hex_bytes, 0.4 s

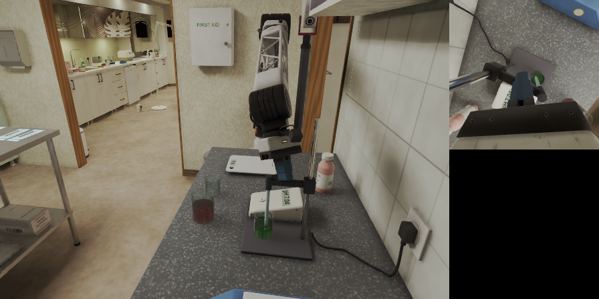R 154 337 629, 19 90 -40, -90 0 -43, 0. Camera 553, 0 39 92, 100 1 0

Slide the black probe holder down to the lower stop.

7B08018A7800800800FFF
